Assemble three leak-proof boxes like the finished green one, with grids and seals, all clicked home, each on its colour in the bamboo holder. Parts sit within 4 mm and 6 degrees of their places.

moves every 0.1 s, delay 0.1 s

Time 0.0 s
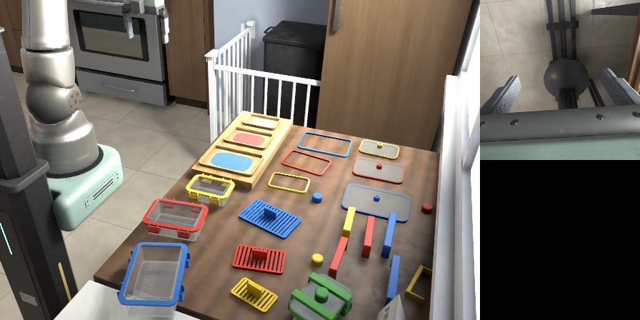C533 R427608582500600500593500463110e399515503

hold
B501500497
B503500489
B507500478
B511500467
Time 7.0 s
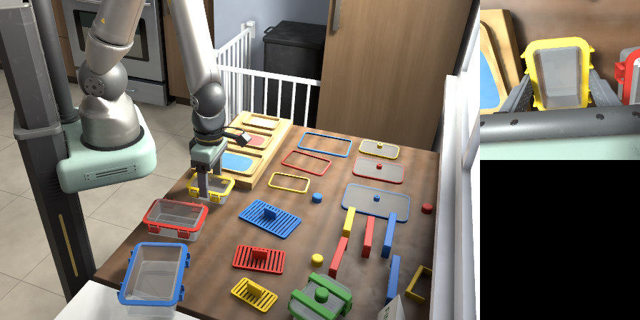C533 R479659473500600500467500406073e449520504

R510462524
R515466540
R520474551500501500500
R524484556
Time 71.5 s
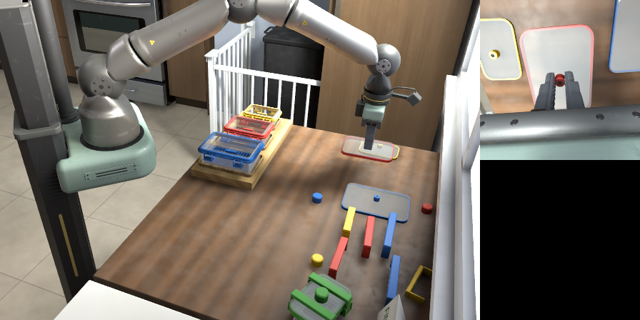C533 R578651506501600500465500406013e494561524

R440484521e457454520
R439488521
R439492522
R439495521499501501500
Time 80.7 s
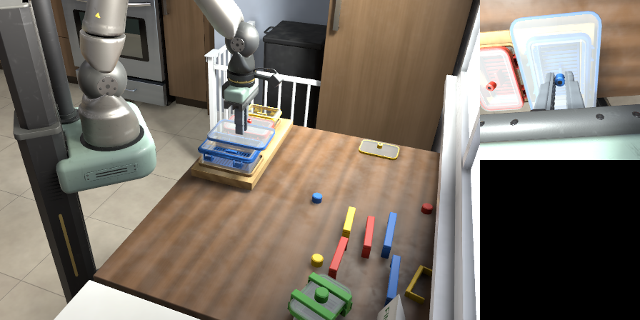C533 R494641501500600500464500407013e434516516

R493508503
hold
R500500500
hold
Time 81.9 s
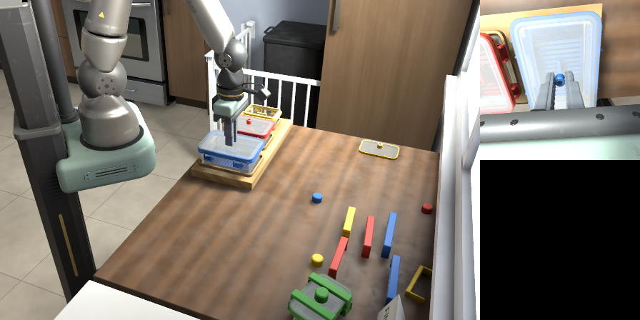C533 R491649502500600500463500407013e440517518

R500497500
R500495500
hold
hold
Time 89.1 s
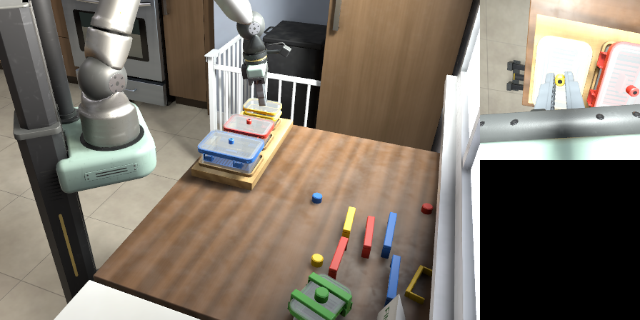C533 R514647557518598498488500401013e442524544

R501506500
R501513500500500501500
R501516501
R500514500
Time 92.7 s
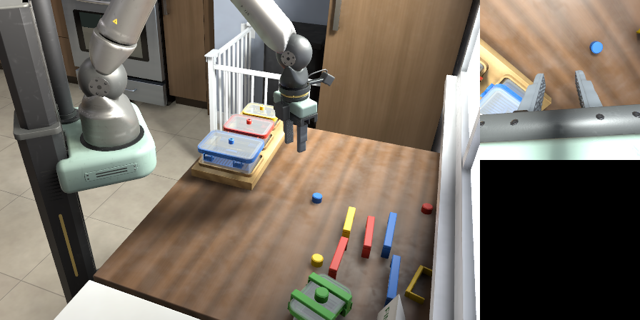C533 R531641482508600499553495415041e461527511

R516506435499483502500
R516507435499483502500
R515509435499483502500
R515511437499483502500
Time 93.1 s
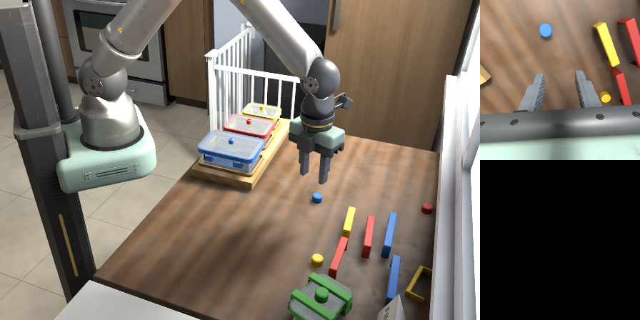C533 R539644453504600500573497432041e473536495

R515514438499484501500
R514518444500486501500
R511520453500488501500
R508520470500492500500
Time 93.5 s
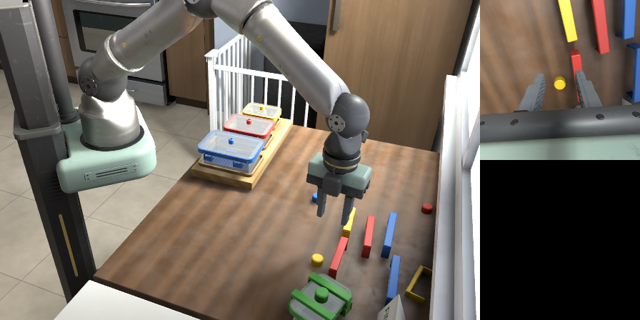C533 R545650425501600500588500452041e481552477

R504516486499496500500
R502509496
R501503499
hold
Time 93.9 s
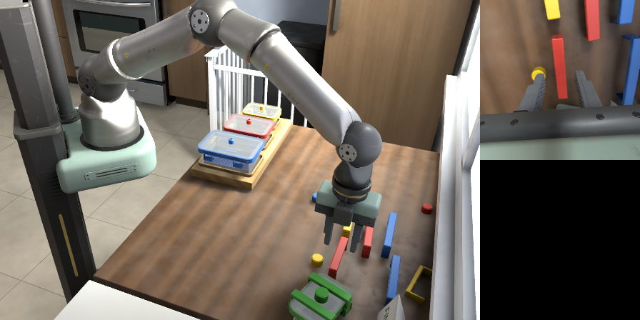C533 R547657417500600500591500460041e484561470

hold
R500507500
R499513500
R499515500
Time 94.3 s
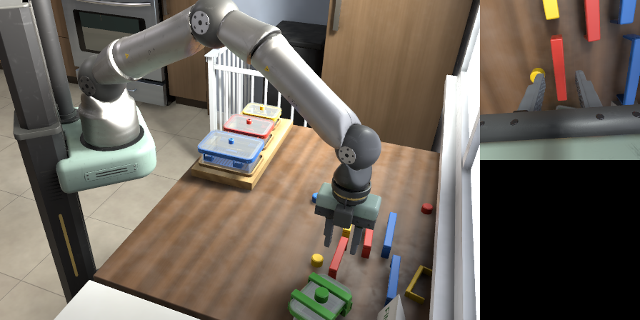C533 R547660417500600500591500459041e485562470

R500511500
R500506500
hold
hold
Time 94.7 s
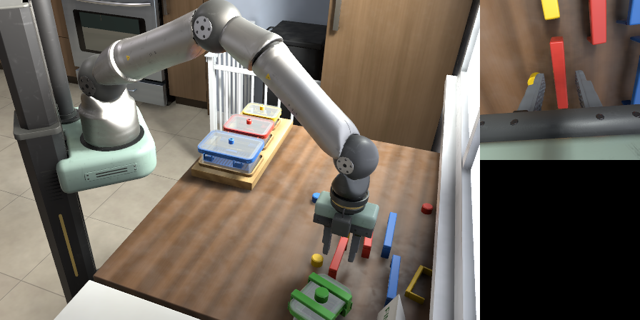C533 R547663417500600500591500459041e485563469

R500500500500500500460
hold
hold
hold
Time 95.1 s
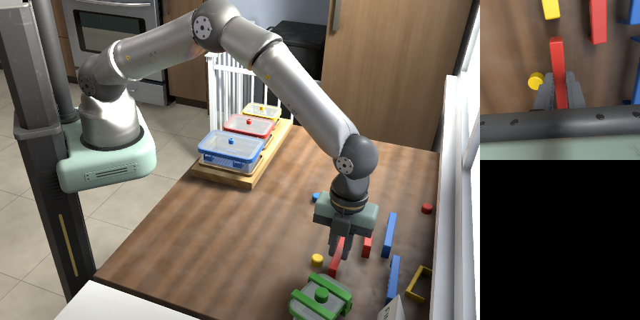C533 R547663417500600500591500459015e485563469

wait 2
R500489501
R500476502e497489507
R498462508e493479512
R495453516e487469517
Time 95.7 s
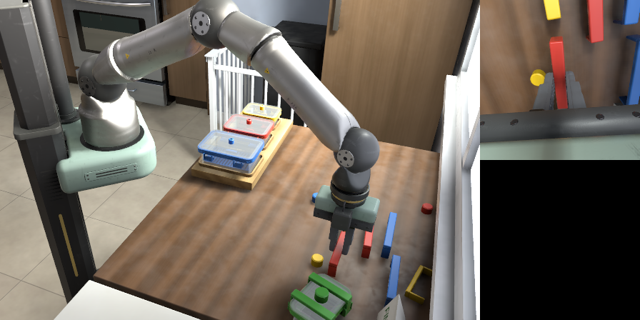C533 R547656417500600499591500459015e483558472

R490451530e482461525
R486456543e478458532
R483466553e476460536
R481475558501499501500
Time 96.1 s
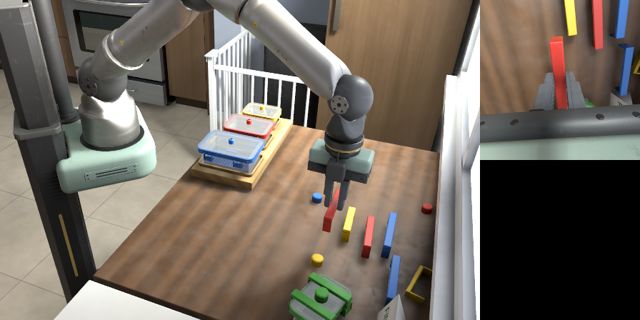C533 R542635433501600499591499459015e474540486

R480484562
R480490563500499501500
R480494564
R480498564
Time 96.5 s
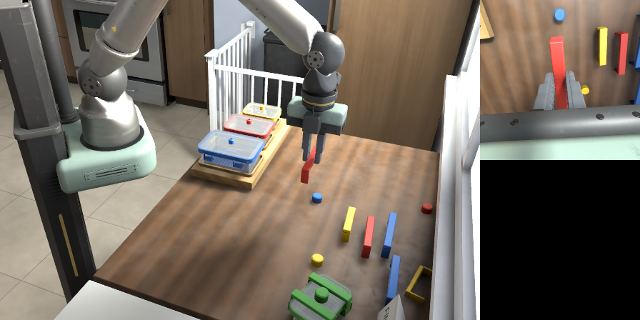C533 R533629460500600499592500461015e461527500

R479502563
R479504564500499500500
R480506563
R480508563501499501500
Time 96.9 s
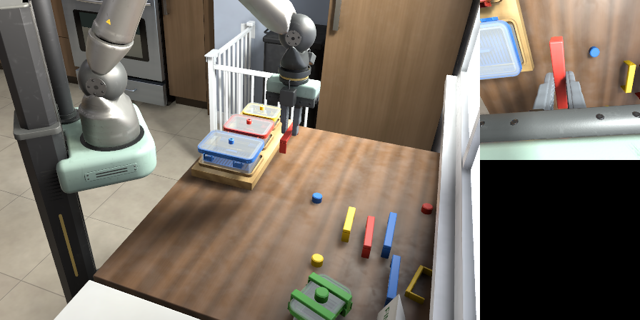C533 R525629485500600499592499461015e452522508

R480511562
R480514560
R482515555500499500500
R485516547
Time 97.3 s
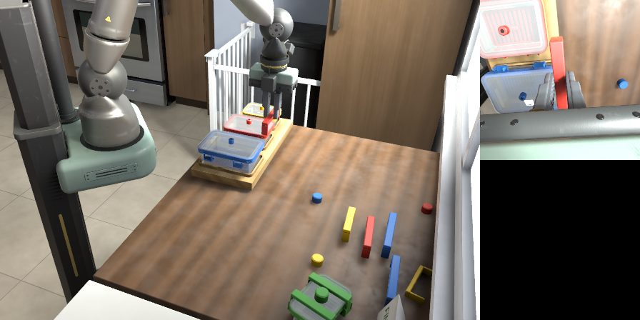C533 R514635516499600499593500462015e445519517

R490514532
R494512518
R498506508
hold
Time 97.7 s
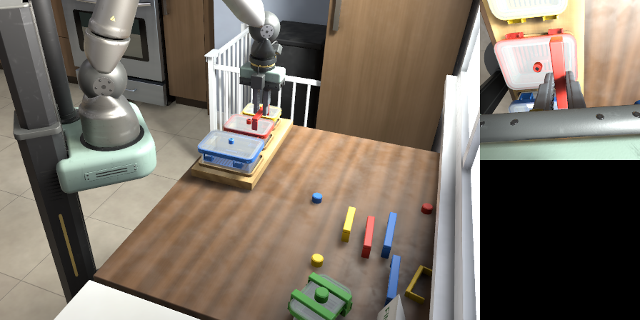C533 R510641528499600499593500463015e446520520

R500500500
hold
R500501500
R501507499
R501514499501500500500
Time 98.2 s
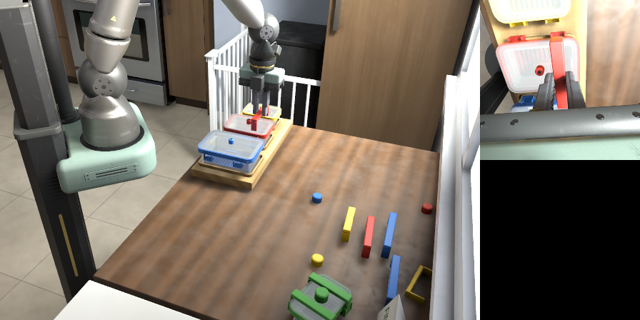C533 R510641529499600499593500463015e446520520

R500518500
R500519500
R500517500
R500514500
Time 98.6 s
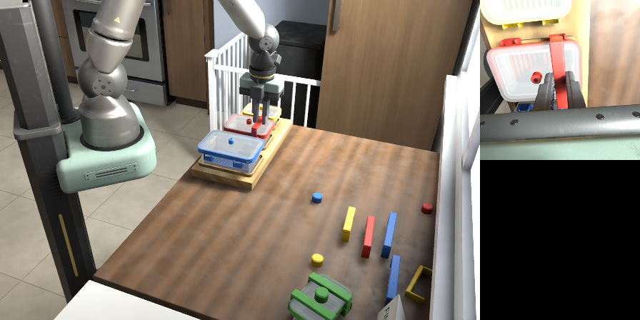C533 R511649529499600500593501463015e452522521

R500511500
R500510500
R500507500
R500502500
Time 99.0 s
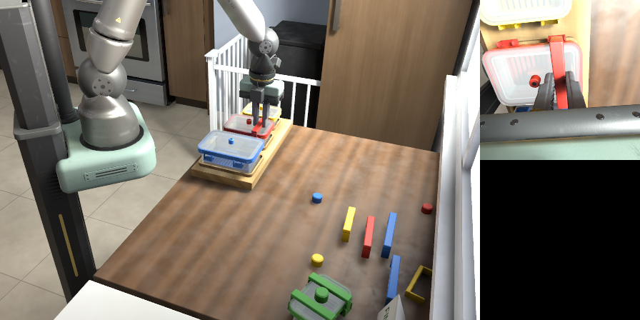C533 R511650529500600500593500463015e453522521

R500499500
R500496500
R500495500
hold
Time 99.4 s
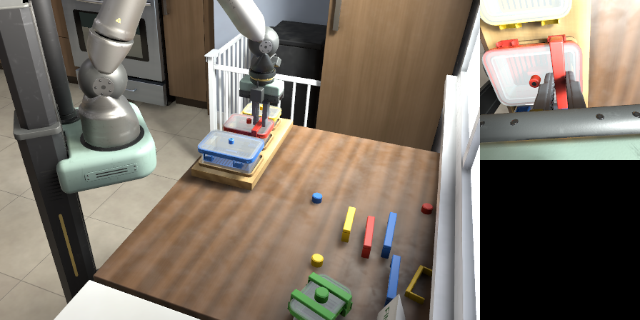C533 R511649528500600500593500463015e452522521

R500499500
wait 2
R500502500
R500504500500500501515
hold
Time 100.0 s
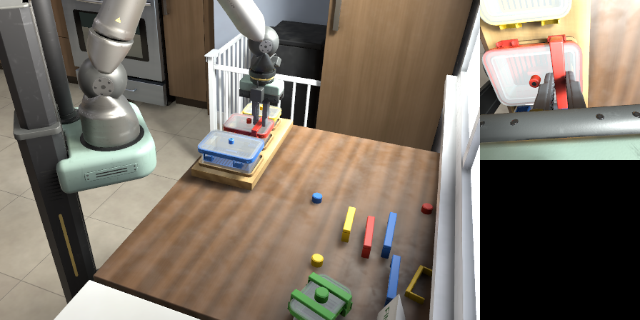C533 R511650528499600500593501463024e453522521

hold
hold
R500499500
R500490500
R501480497
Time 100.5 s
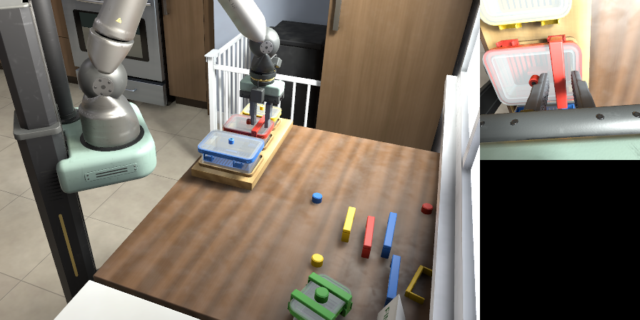C533 R511649529499600500593501463030e451522521

R510478482
R521482464
R529488452500499500500e512504489
R532493446
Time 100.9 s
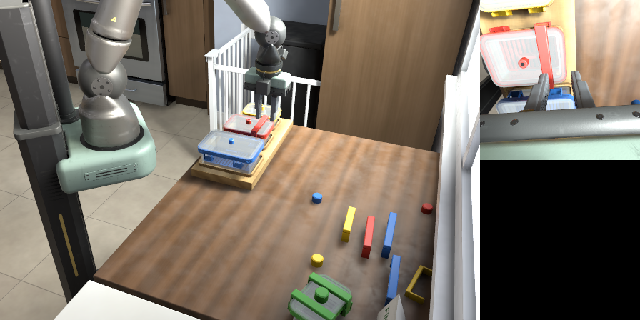C533 R517640518499600500593501463030e451521516

R533498443500499499500
R533500442500499499500
R533501442
R533502443499499500500
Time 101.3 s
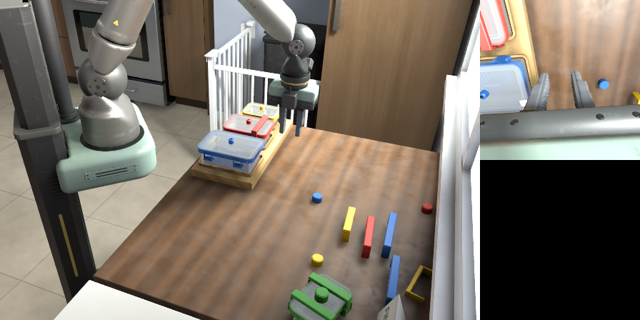C533 R532639492499600501594501465030e463528508

R533504443500498500500
R533506443500498499500
R533508443
R533509444
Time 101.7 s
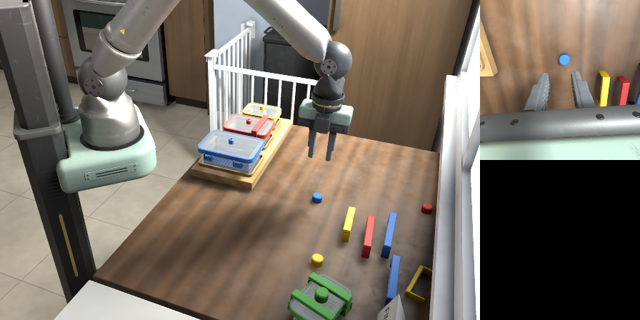C533 R547641466499600501594501467030e476539495

R533513445499499499500
R532517447
R528522453500499499500
R523525461500499499500
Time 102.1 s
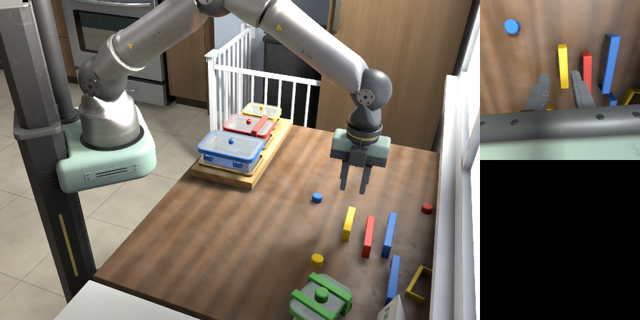C533 R561647442500600500595500468030e488559480

R514523477
R507518491
R502509498
R501503500
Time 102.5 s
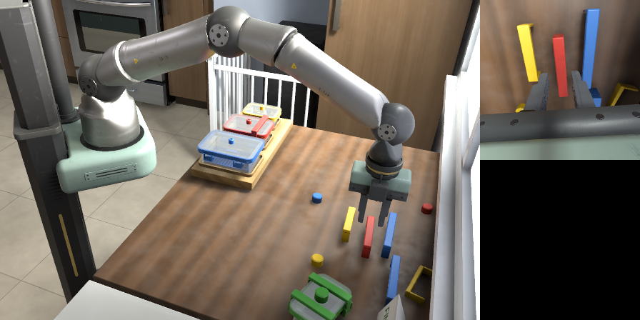C533 R566656433500600500595500469030e492569476

hold
hold
hold
hold
R500507500e503504503
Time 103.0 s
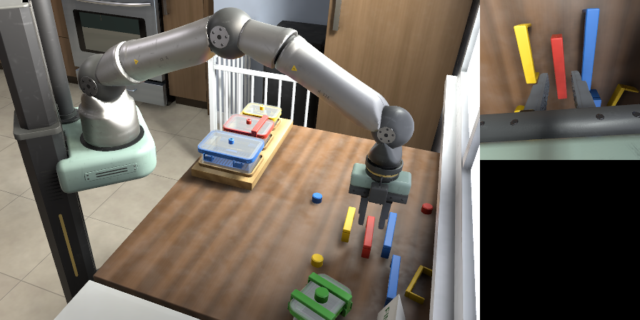C533 R566657433500600500595500469030e492569476

R500513500
R500515501500500501500
R499511500
R500506500
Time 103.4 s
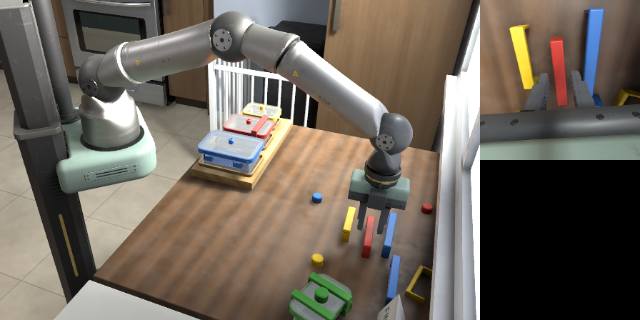C533 R566661433500600500595500469030e493571476

hold
hold
R500500500500500500470
hold
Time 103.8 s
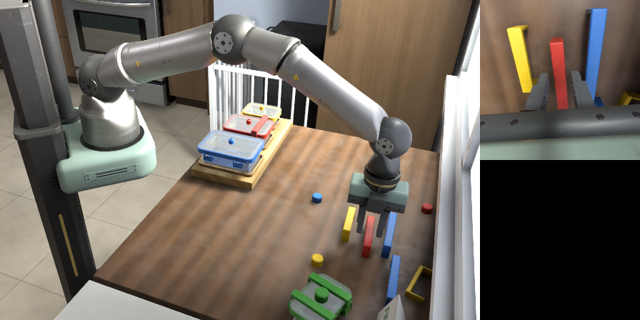C533 R566663433500600500595500469024e493572476

hold
hold
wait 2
R500490500
R498477502
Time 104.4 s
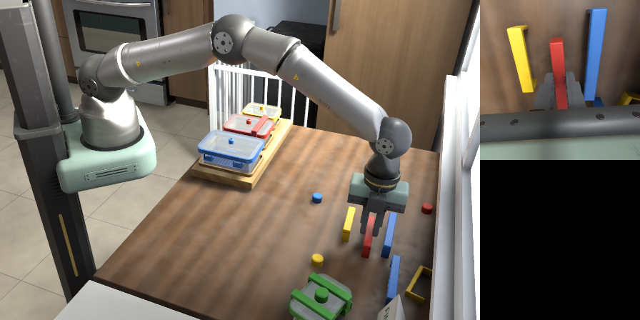C533 R566662433500600500595501469015e493572476

R491465512
R483459525
R475461538500501500500
R468468546
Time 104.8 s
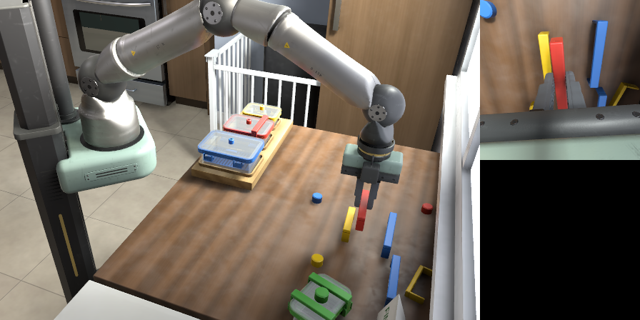C533 R561647441500600500595500468015e488559481

R464476551500501501500
R463481553
R462485554500501501500
R462488555
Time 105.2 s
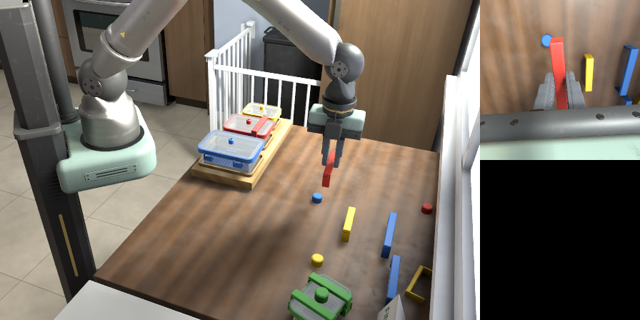C533 R543636467500600499594499467015e470533498

R462491555
R461494555501501501500
R461496555
R462497556500501501500
